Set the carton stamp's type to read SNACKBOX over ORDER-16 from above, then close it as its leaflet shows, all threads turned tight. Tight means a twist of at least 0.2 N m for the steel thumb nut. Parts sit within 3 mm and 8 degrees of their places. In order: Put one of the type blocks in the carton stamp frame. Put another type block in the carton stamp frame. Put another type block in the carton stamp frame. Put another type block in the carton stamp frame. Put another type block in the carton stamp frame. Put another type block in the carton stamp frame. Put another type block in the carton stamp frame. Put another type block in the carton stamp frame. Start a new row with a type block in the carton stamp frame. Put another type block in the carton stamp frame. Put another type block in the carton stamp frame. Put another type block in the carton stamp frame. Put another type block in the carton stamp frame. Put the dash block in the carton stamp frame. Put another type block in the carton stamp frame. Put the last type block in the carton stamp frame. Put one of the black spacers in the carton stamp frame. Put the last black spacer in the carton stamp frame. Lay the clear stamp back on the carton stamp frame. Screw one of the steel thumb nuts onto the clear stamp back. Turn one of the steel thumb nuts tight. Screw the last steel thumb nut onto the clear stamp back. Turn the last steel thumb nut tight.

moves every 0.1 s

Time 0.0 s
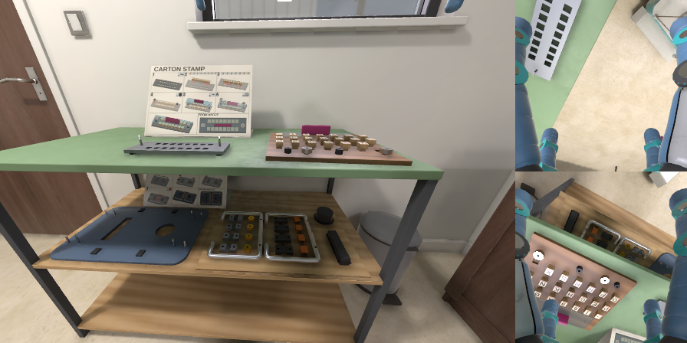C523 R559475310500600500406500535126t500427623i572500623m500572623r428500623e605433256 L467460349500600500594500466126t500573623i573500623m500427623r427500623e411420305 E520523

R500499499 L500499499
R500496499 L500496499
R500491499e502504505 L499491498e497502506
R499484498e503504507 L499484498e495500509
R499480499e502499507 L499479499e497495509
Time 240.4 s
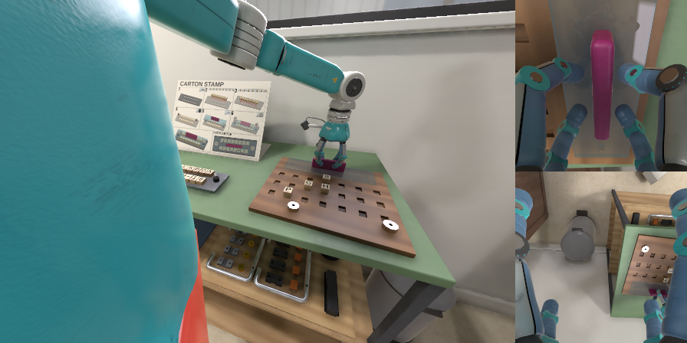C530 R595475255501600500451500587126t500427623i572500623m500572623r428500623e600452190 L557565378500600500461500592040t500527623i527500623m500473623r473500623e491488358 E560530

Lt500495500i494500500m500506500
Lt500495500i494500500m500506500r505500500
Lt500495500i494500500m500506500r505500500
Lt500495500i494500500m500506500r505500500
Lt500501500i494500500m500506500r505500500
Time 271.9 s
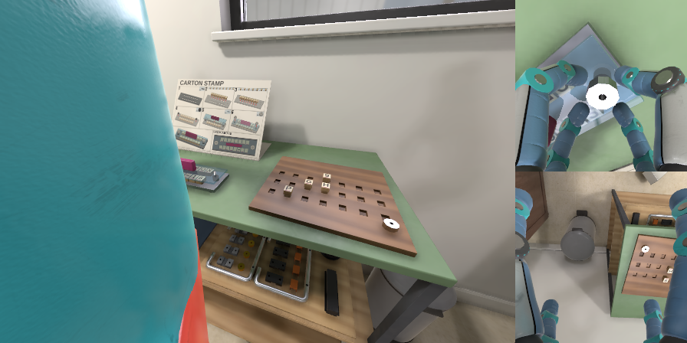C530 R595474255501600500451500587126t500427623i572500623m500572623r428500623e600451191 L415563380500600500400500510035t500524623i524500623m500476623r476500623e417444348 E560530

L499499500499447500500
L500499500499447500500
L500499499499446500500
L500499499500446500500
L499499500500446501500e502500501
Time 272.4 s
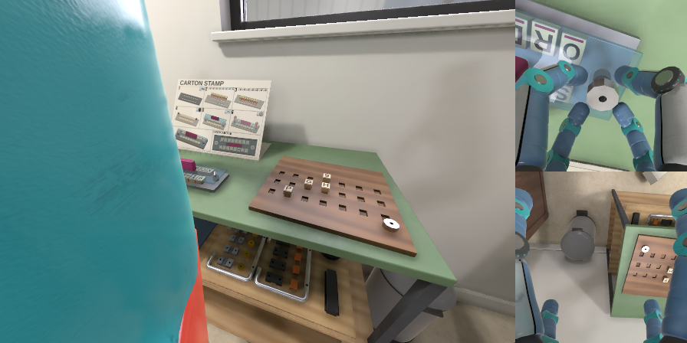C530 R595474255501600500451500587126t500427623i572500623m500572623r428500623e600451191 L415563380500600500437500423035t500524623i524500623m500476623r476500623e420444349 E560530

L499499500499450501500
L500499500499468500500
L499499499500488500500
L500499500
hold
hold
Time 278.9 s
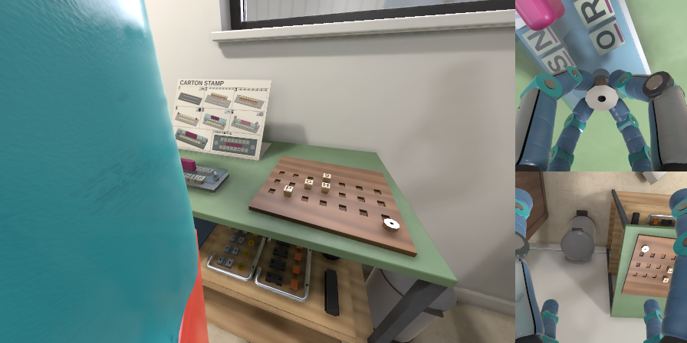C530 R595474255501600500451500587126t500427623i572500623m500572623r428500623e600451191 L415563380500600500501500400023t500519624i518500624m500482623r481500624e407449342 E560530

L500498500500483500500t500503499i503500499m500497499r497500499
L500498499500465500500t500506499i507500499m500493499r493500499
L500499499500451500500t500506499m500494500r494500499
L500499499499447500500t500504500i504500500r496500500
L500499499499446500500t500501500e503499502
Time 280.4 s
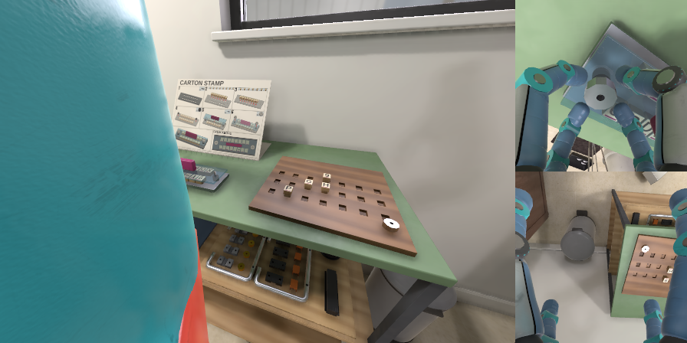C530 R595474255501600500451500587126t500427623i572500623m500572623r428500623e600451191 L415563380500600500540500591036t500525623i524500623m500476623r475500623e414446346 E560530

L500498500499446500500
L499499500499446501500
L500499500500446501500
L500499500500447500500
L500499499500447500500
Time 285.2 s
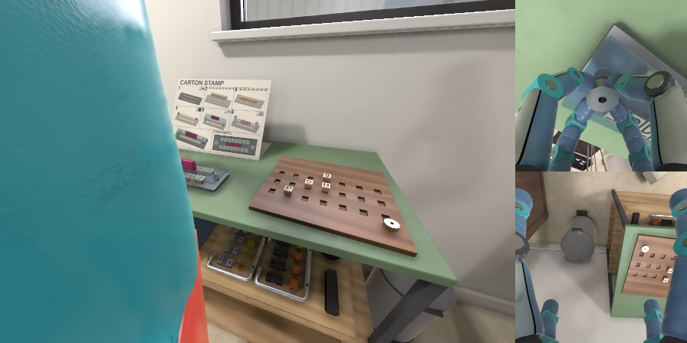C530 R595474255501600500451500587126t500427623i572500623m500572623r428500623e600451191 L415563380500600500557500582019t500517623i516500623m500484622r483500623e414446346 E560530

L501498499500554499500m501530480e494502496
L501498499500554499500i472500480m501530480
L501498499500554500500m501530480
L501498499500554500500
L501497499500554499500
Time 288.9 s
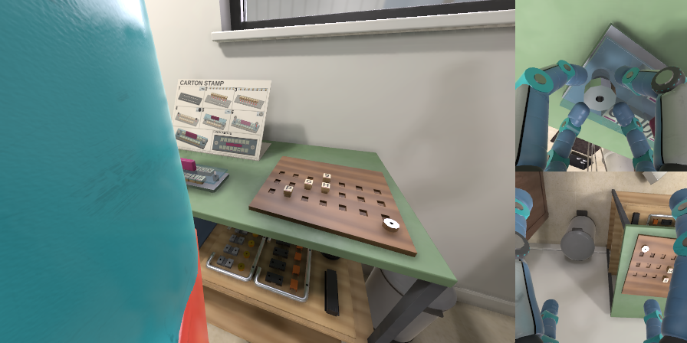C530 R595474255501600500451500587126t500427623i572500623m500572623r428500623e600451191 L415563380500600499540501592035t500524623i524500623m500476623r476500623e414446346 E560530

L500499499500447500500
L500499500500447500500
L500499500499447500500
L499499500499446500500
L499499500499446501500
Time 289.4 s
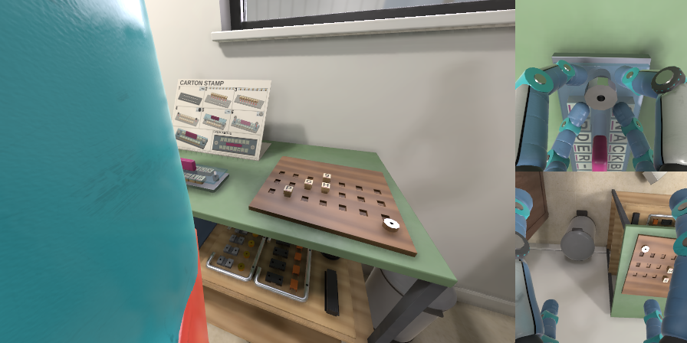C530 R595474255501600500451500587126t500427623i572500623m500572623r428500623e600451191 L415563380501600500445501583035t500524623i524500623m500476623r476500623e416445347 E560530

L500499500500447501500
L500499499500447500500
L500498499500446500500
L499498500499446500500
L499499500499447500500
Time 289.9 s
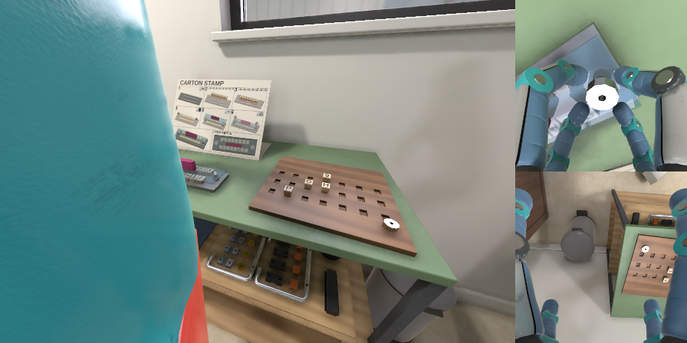C530 R595474255501600500451500587126t500427623i572500623m500572623r428500623e600451191 L415563380500600500400500500035t500524623i524500623m500476623r476500623e418445349 E560530

L500500500499447500500
L500499499500447500500e501500501
L499499500500446501500
L500498500499446500500
L499499500499450500500
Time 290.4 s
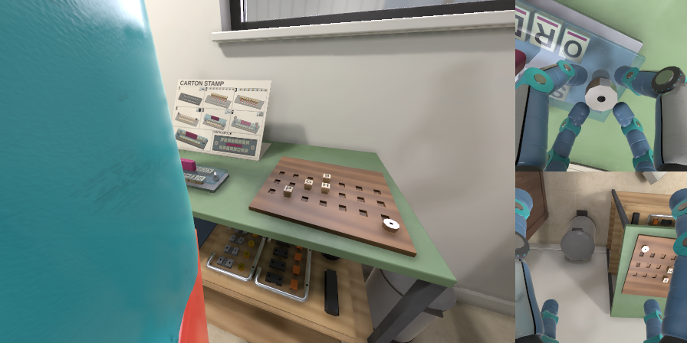C530 R595474255501600500451500587126t500427623i572500623m500572623r428500623e600451191 L415563380500600500445500417035t500524623i524500623m500476623r476500623e420445350 E560530

L500499500500468500500
hold
hold
hold
L499499500500501500500t500495500i495500500m500505500r506500500
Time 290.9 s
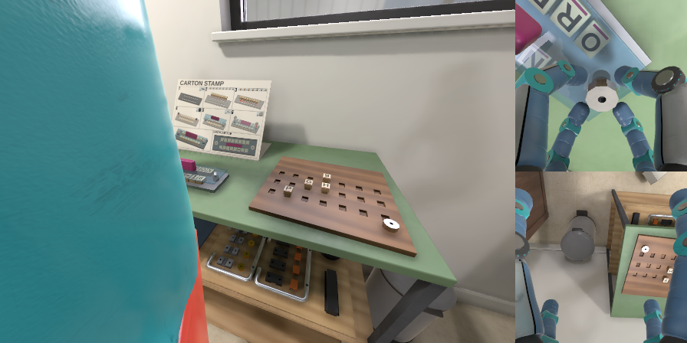C530 R595474255501600500451500587126t500427623i572500623m500572623r428500623e600451191 L415563380500600500470500405035t500524623i524500623m500476623r476500623e421445350 E560530

L499499500500502500500
L499499499500504500500t500495500i495500500m500505500
L500499499500509500500t500495500i495500500m500505500r506500500
L500499500500526500500t500495500i495500500m500505500r506500500
L500499500500544500500t500499500i495500500m500501500r501500500
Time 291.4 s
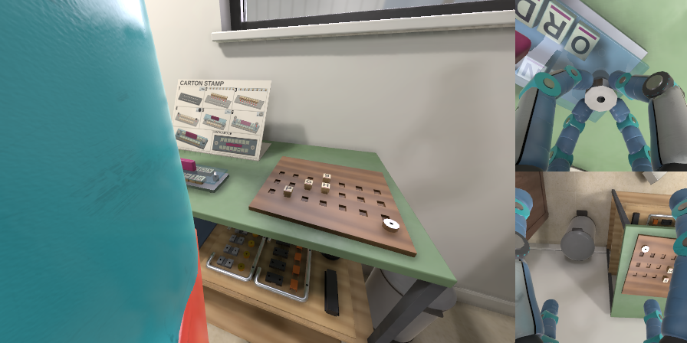C530 R595474255501600500451500587126t500427623i572500623m500572623r428500623e600451191 L415563380500600499444500417023t500518624i518500624m500482624r482500624e420445350 E560530

L500499500501552500500t500498499i498500499m500503499r504500498
L500499500501553499500t500490495i487500493m500514493r516500492
L499498500500554499500t500483491i479500487m500523487r525500486
L500498500500554500500t500483491i478500487r525500485
L500498500501554500500r524500486e494501496
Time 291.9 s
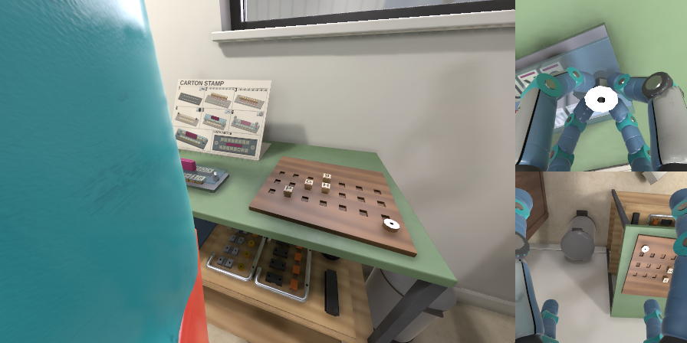C530 R595474255501600500451500587126t500427623i572500623m500572623r428500623e600451191 L415564380500600499400500491019t500516623i516500623m500484623r483500623e419445349 E560530

L500498500501553500500
L500498500501554499500
L500498500500554499500t500483491i478500487m500522487r525500485
L500497500500554500500t500484491i479500488m500521488r523500486
L500498500501553500500
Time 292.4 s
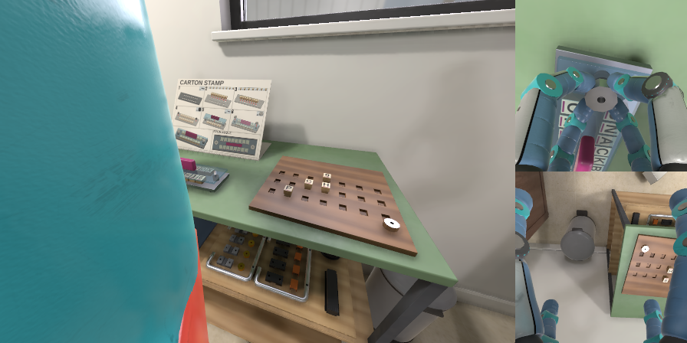C530 R595474255501600500451500587126t500427623i572500623m500572623r428500623e600451191 L415563380500600499437501578019t500516623i516500623m500484623r483500623e416445348 E560530

L500498499501554499500
L500497499501553499500
L500497499500554500500
L500497499500553500500
L500497499501554500500t500483491i478501487m500523487r525501485
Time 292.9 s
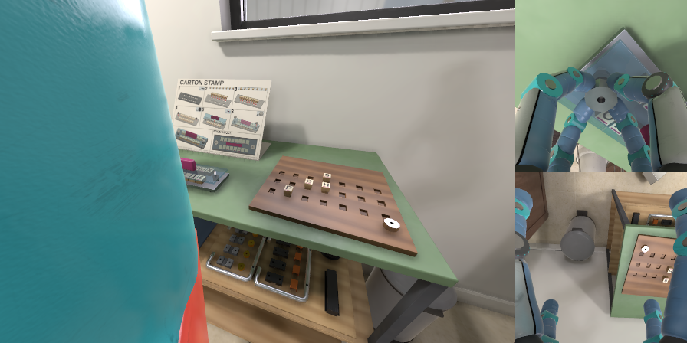C530 R595474255501600500451500587126t500427623i572500623m500572623r428500623e600451191 L415563380500600499539501592019t500516623i516500623m500484623r483500623e415446347 E560530

L500497500501554499500t500484491i479501488m500521488r523501486e493501496
L500497500500554499500i479501488r523501486
L500497500501553500500i479501488r523501486
L500498499501554500500
L500497499500554500500
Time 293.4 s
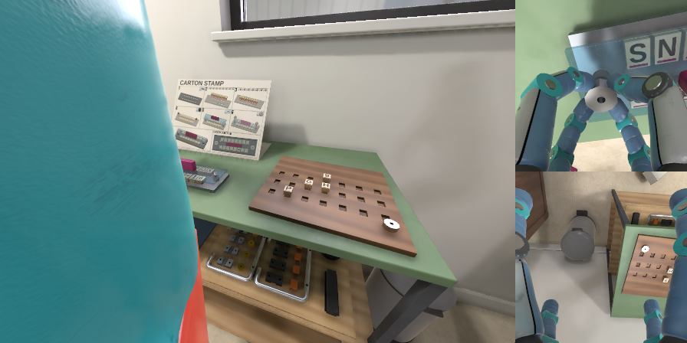C530 R595474255501600500451500587126t500427623i572500623m500572623r428500623e600451191 L415564380500600500598500517019t500516623i516500623m500483623r483500623e412447345 E560530

L499497499500554500500
L499497499500554499500
L500497499500553499500e493501494
L500497500501553500500
L500497500501554500500
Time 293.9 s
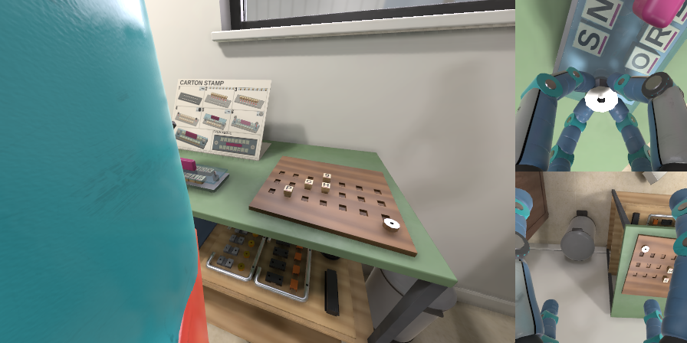C530 R595474255501600500451500587126t500427623i572500623m500572623r428500623e600451191 L416564380500600500569500427019t500516623i516500623m500484623r483500623e410448344 E560530

L499497499500554500500
L499497500500554499500
L499497500500551499500e493503495
L499497500500532500500
hold
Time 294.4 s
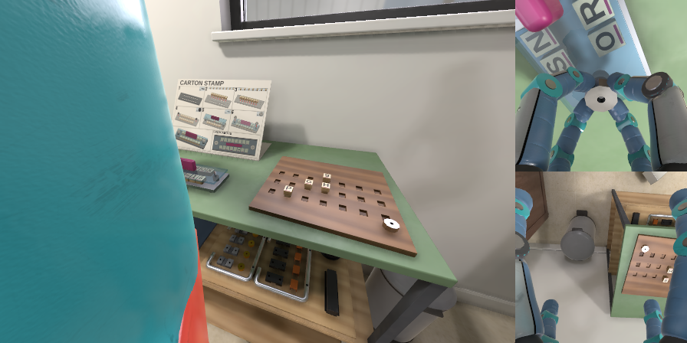C530 R595474255501600500451500587126t500427623i572500623m500572623r428500623e600451191 L415564380500600499498499400019t500516623i516500623m500484623r483500623e408449342 E560530

Lt500483490i478501486m500522486r525501485
Lt500481488i475501484m500525484r527501482
Lt500485491i479501488m500521488r522501487
Lt500495498i493500497m500507497r508500497
L499497499500498500500t500501500i501500500m500499500r499500500
L500497499500496500500t500502500i502500500m500498500r498500500
L500497499500491500500t500503500i503500500m500497500r497500500
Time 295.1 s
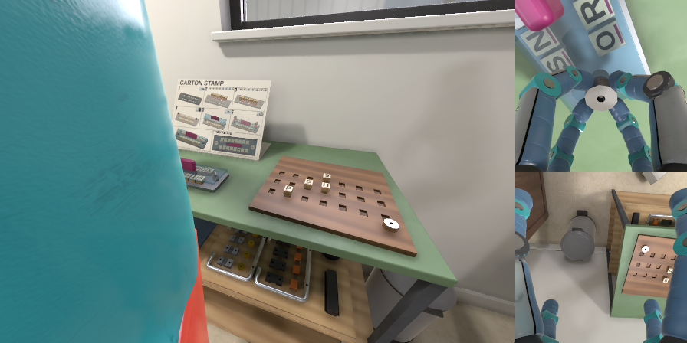C530 R595474255501600500451500587126t500427623i572500623m500572623r428500623e600451191 L415563380500600499501499400023t500518623i518500623m500482623r482500624e408449342 E560530

L500498499500474500500t500504500i504500500m500496500r496500500
L500499499500457500500t500505500i506500500m500494500r494500500
L500500500500448500500t500504500m500495500
L500499500500446500500i503500500m500497500
L500499500500446500500
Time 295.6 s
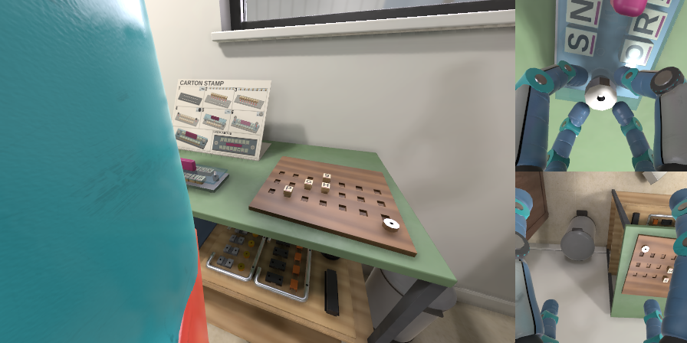C530 R595474255501600500451500587126t500427623i572500623m500572623r428500623e600451191 L415563381500600500568500427034t500524623i524500623m500476623r476500624e410448344 E560530

L500499499499447500500t500501500
L500499499499447500500
L500499499500446500500e502499501
L500499499500446500500
L499499500500446500500
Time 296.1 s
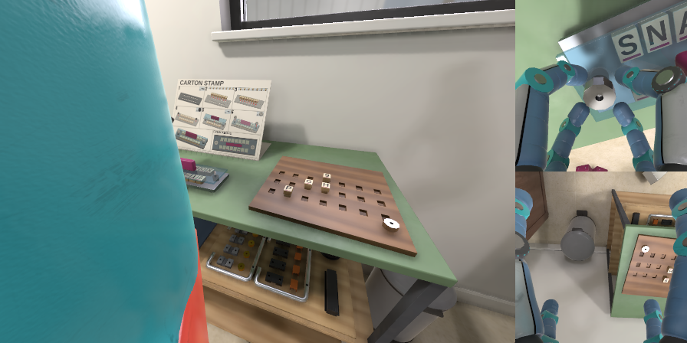C530 R595474255501600500451500587126t500427623i572500623m500572623r428500623e600451191 L415563380501600500599500516036t500525623i524500623m500476623r475500624e412447345 E560530

L499499500499446501500
L500499500499446501500
L500499500500446500500
L499499499500447500500
L499499499500446500500
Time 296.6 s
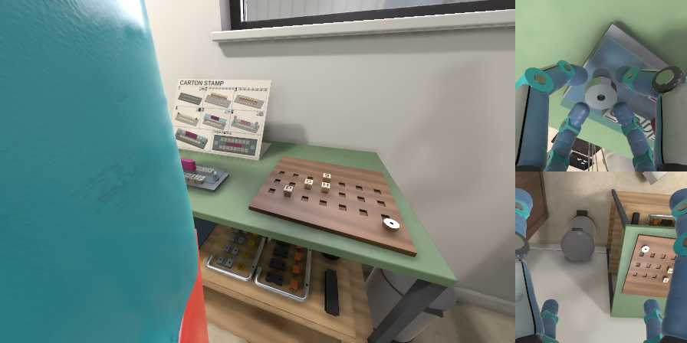C530 R595474255501600500451500587126t500427623i572500623m500572623r428500623e600451191 L415563380500600500540500592036t500525623i524500623m500476623r475500624e414446347 E560530

L500499500500446500500
L500499500499447500500
L500499500499447500500e501500501
L499499500499446501500
L500499499500446501500
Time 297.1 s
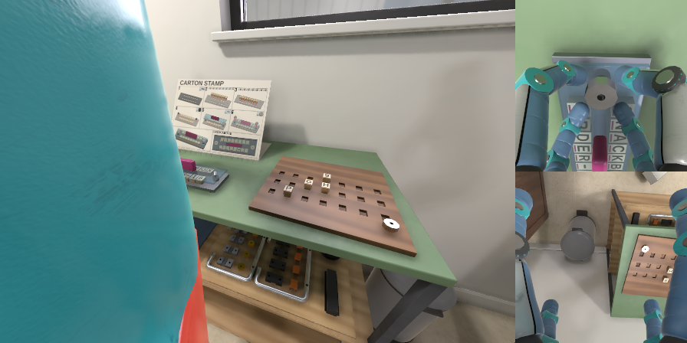C530 R595474255501600500451500587126t500427623i572500623m500572623r428500623e600451191 L415563381500600500445501584036t500525623i524500623m500476623r475500624e416446347 E560530

L499499499500446500500
L500498500500447500500
L499498500499447500500
L499499499499447500500
L500499500500446500500
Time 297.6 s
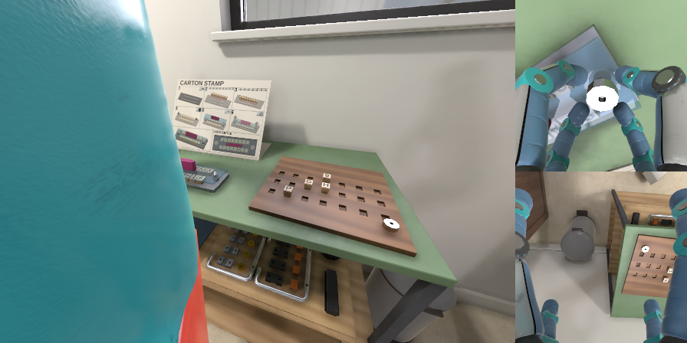C530 R595474255501600500451500587126t500427623i572500623m500572623r428500623e600451191 L415563380500600500400500501036t500525623i524500623m500476623r475500624e418445348 E560530

L500499500500446500500
L499499500499446500500
L499499500499446500500
L500499500499447500500
L500499500500450501500e501500500
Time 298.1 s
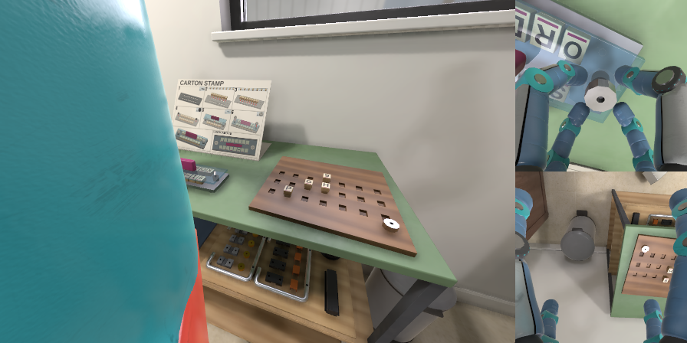C530 R595474255501600500451500587126t500427623i572500623m500572623r428500623e600451191 L415563380501600500445500416036t500525623i524500623m500476623r475500624e420445350 E560530

L500499499500469501500
L500499499500488500500
hold
hold
L500499500500502500500t500496500i496500500m500504500r506500499
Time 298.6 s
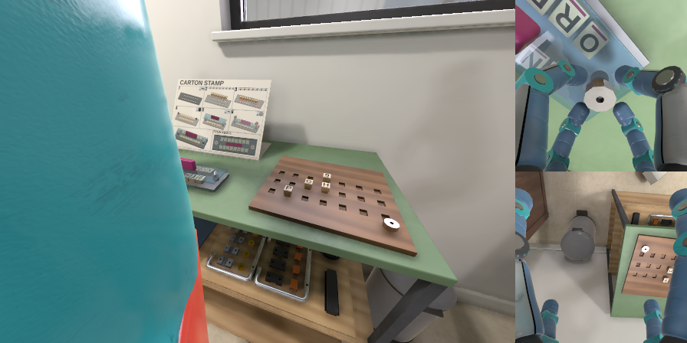C530 R595474255501600500451500587126t500427623i572500623m500572623r428500623e600451191 L415563380500600500471500404036t500525623i524500623m500476623r475500624e420444349 E560530

L500499500500503500500t500495500i495500500m500505500
L500499500500505499500t500495500i495500500m500505500r506500500
L499499500500509499500t500495500i495500500m500505500r505500500
L499499500500526500500t500495500i495500500m500505500r503500500
L500499499501543500500t500495500i495500500m500501500r500500499
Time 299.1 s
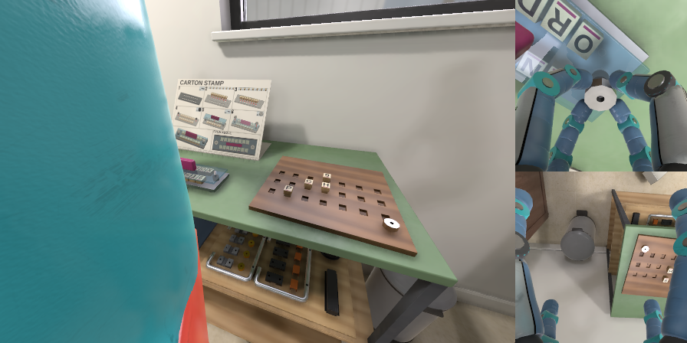C530 R595474255501600500451500587126t500427623i572500623m500572623r428500623e600451191 L415563381500600500452500412024t500518624i519500624m500480624r481500624e420444349 E560530

L500499499501552500500t500496498i493500497m500508497r508500497
L500499500500553500500t500488493i482500490m500519489r521500489
L500499500500554500500t500481488i474500482m500530481r531500481
L500498500501554499500t500480486i472500480m500530479r532500478
L500498500501554499500t500480487i473500481m500529480r531500479
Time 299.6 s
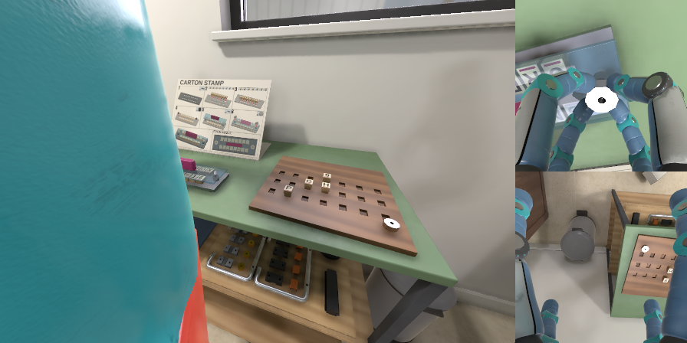C530 R595474255501600500451500587126t500427623i572500623m500572623r428500623e600451191 L415563380500600500401500490019t500516622i515500622m500483622r483500623e418445348 E560530

L500497500500552500500
L500498499500486500500t500481488
hold
hold
hold
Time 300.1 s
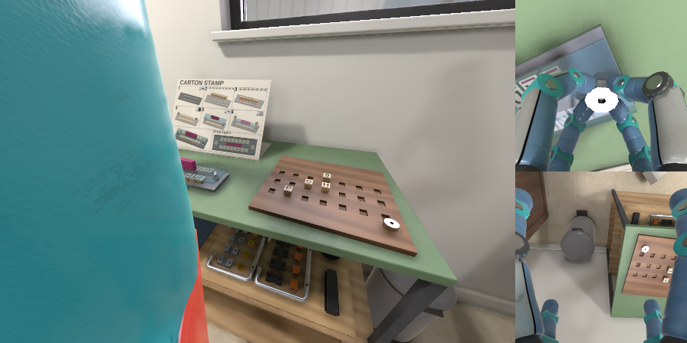C530 R595474255501600500451500587126t500427623i572500623m500572623r428500623e600451191 L415563380501600500400501497019t500515622i515500622m500483622r483500623e418445349 E560530

hold
L500498500500522500500
L500498500500541500500
L500498499500531500500
L499498499500512500500m499529481r530500480
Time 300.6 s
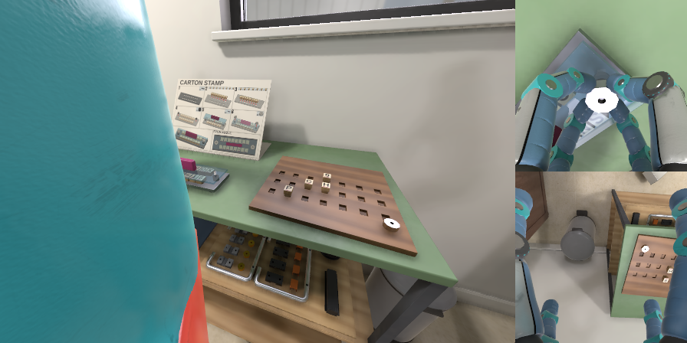C530 R595474255501600500451500587126t500427623i572500623m500572623r428500623e600451191 L415563380500600500406500535019t500516622i515500622m500483622r483500623e418445348 E560530

Li474500482m499529481
Lm499529481
Lm499529481
Lm498529481
Lt500490495i486500493m499516492r517500492
Lt500499500i499500500m500501500r501500500
L500497499t500502500i501500500m500499500r499500500
L500497499t500503500i502500500m500498500r498500500
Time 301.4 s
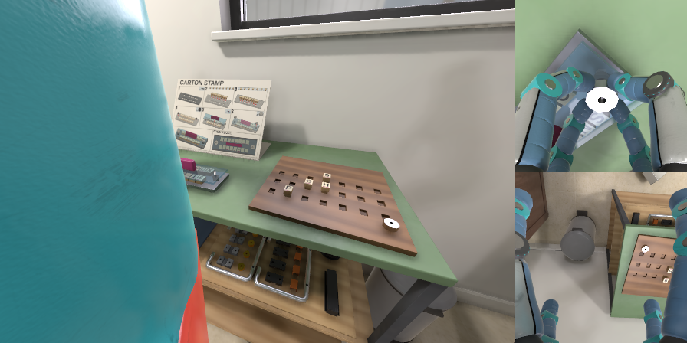C530 R595474255501600500451500587126t500427623i572500623m500572623r428500623e600451191 L415563380500600500407500536023t500517623i517500623m500481623r481500624e417445348 E560530

L500493499t500503499i503500499m500497499r497500499
L500486499t500505500i506500500m500495500r496500500
L506478498500501500500t500505500i506500500r496500499
L516470497500502500500t500504501i505500501r497500500
L530474494500504500500i503500501
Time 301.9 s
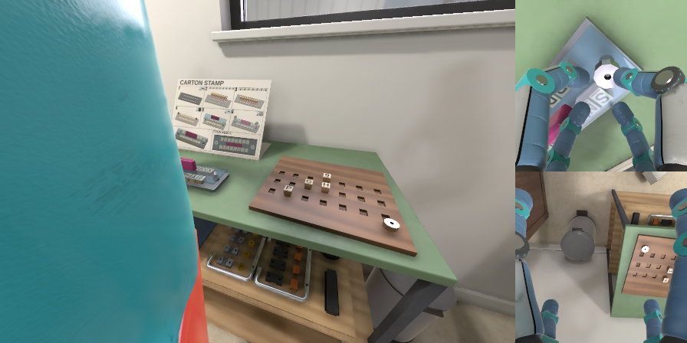C530 R595474255501600500451500587126t500427623i572500623m500572623r428500623e600451191 L418555380500600500407500538034t500523623i523500622m500476623r476500623e418438344 E560530

L544485491500506500500e509487496
L551495489500506500500t500501500
L553498490500506500500i501500500
L554499489500507500500
L554499488500507499500
